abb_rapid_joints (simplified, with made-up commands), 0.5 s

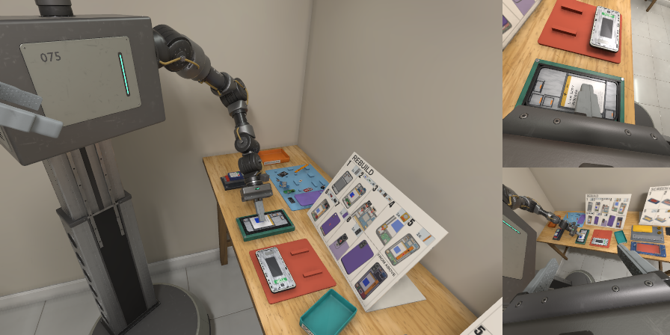R joints 81 60 -34 140 -65 30 -69, 365 -170 590, 10 81 -57, 99 -14 -3, 110. L joints -20 59 -34 103 -3 -7 -140, 341 374 42, 59 -38 -71, -54 -84 0, 0. Torso joints 916. Base. Camera 805 -266 719, -54 67 -51, 77 64 2
T_ROB_R: MoveAbsJ [81.1,59.7,-33.6,139.8,-64.6,30.0,-68.6], v10, fine, tool0;
T_ROB_R: g_MoveTo 110.0;
T_ROB_L: MoveAbsJ [-19.6,59.4,-33.9,102.8,-3.0,-7.5,-140.0], v10, fine, tool0;
T_ROB_L: g_MoveTo 0.0;
Set_torso [916.2];
Set_base [0.0,0.0,0.0];

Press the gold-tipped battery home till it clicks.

T_ROB_R: MoveAbsJ [81.2,59.9,-33.4,139.9,-64.5,30.3,-68.4], v20, fine, tool0;
T_ROB_L: MoveAbsJ [-20.3,60.8,-33.7,105.0,-3.1,-9.3,-139.0], v20, fine, tool0;
Set_torso [915.4];
Set_base [0.2,0.0,-0.1];
